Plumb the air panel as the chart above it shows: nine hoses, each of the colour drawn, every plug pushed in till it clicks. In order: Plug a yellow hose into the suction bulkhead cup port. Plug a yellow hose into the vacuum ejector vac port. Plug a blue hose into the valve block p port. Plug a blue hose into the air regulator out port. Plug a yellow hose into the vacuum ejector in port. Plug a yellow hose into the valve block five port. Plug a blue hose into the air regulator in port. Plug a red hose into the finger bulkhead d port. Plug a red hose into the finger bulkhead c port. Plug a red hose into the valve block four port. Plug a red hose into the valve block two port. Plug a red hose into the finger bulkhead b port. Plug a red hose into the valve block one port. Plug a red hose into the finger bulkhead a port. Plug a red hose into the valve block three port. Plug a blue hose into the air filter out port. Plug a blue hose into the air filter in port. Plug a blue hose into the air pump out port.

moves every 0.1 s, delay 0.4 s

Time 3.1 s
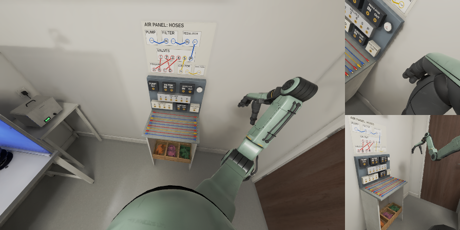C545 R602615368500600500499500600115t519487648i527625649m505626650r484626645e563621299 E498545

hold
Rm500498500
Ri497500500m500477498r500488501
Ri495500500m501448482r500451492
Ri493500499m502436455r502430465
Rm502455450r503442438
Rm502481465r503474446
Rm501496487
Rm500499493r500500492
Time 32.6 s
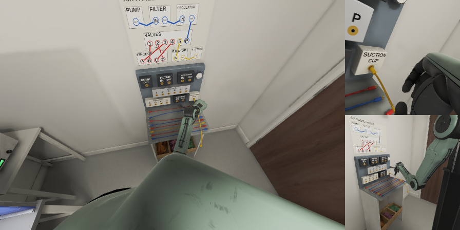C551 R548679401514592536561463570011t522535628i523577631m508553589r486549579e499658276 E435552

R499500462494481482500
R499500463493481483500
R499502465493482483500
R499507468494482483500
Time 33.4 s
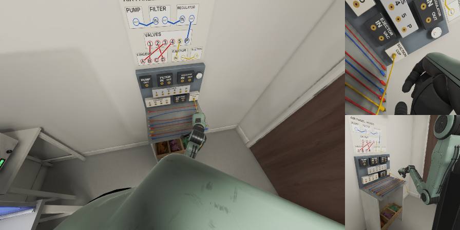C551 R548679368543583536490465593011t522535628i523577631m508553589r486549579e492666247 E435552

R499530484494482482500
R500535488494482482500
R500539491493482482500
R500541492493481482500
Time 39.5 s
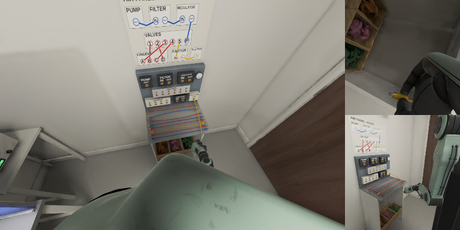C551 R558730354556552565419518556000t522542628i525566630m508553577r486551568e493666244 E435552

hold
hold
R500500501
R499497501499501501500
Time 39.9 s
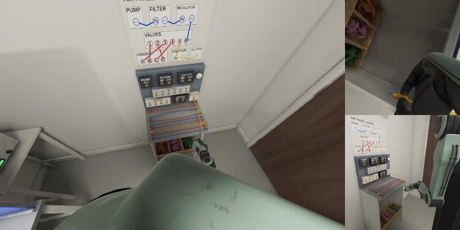C551 R559721352556552565419518556000t522542628i525566630m508554576r486551568e491666242 E435552

R499486502495504506500
R500474503492506512500
R500469504491508514500
R500470505490509515500
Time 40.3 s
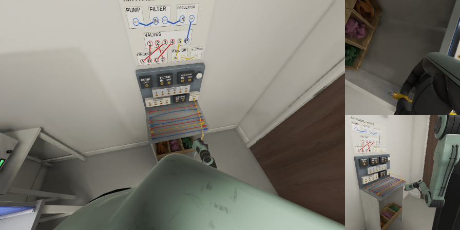C551 R559720352556552564419518556000t522542628i525566630m508554576r486551568e491666242 E435552

R499471507489510517500
R499470509488511519500
R498471511487512521500
R497471515486514523500
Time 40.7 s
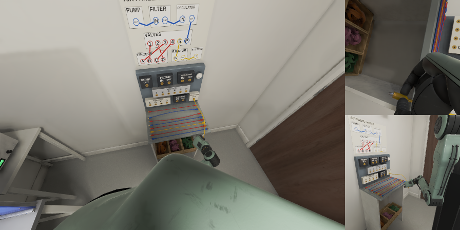C551 R558710353552568552423511563000t522542628i525566630m508554576r486551568e495666246 E435552

R497471517485515526500
R496471519484516528500
R496471520483518530500
R495473522486521529500
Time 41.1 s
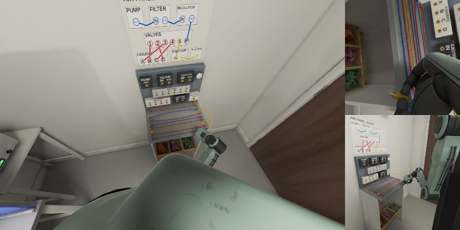C551 R557699356535589530433502574000t522542628i525566630m508554576r486551568e506662259 E435552

R493477522489523528500
R490482522493526525500
R489486524497529522500
R487491524500532519500
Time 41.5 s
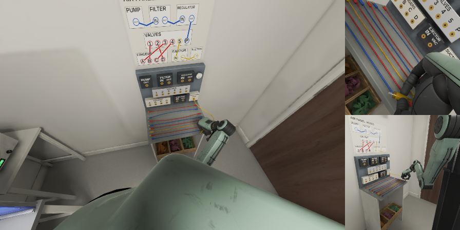C551 R553686363498600503456497590000t522542628i525566630m508554576r486551568e520653276 E435552

R485494524502534517500
R484497524503534514500
R484499525503532511500
R484501525503530509500
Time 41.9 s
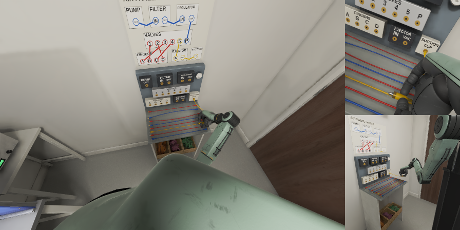C551 R548679374462593502497496600000t522542628i525566630m508554576r486551568e520651278 E435552

R485505526502528506500
R485507527501527503500
R485508528500526501500
R484510530499524499500
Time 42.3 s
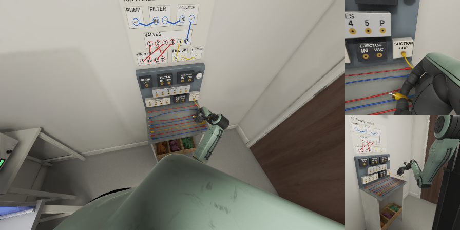C551 R541677386451583526545498589000t522542628i525566630m508554576r486551568e511657274 E435552

R484512531498523498500
R485513532497523498500
R485513534497523497500
R485513535497522496500
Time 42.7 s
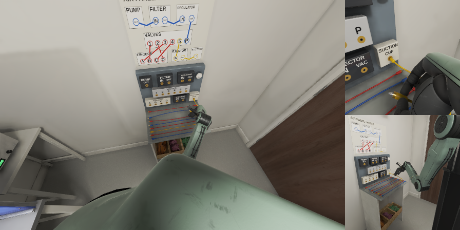C551 R535680399461581544576502565000t522542628i525566630m508554576r486551568e502657276 E435552

R486512532497519496500
R489510529498515497500
R492506524499512498500
R495503513
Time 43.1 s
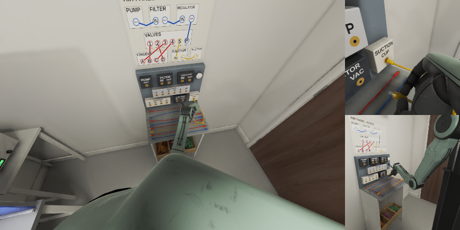C551 R530686414478584551594503535000t522542628i525566630m508554576r486551568e496651290 E435552

R498500503
hold
hold
hold
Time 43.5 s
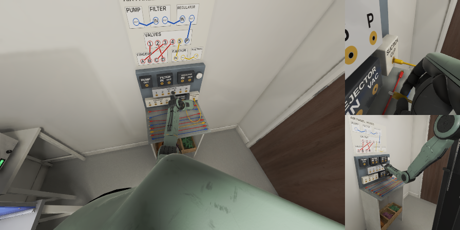C551 R526690426492585551599501515000t522542628i525566630m508554576r486551568e493642302 E435552

R499502505499501499500
R499503508
R498501510
R499500509
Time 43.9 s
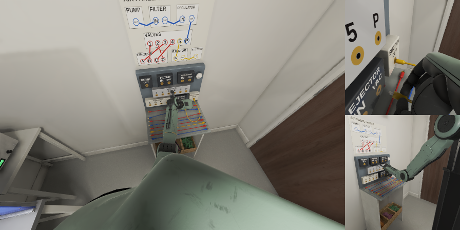C551 R526690426492585551599500515000t522542628i525566630m508554576r486551568e493642303 E435552

R499498508
R499499505
R499497503
R499495502
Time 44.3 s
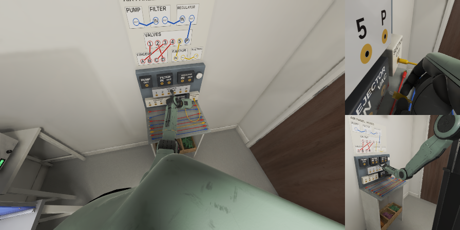C551 R525691429493586551599500514000t522542628i525566630m508554576r486551568e492638307 E435552

R499494502
R498493502
hold
hold
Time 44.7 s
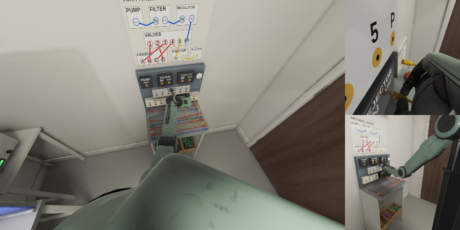C551 R525691431493586551599500514000t522542628i525566630m508554576r486551568e492637309 E435552

hold
hold
hold
R499497502t503518490i503484491r500501500
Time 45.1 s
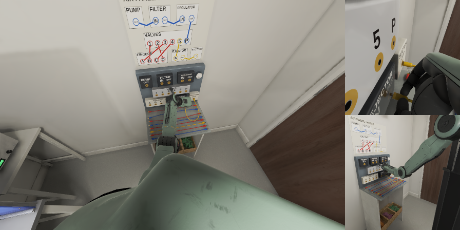C551 R525689431493586550599500514000t522542628i525566630m508554576r486551568e492637309 E435552

R498496504t504521487i504481488
R496495506t504522487i504480487
R496494507t505523486i504478486
R496494508
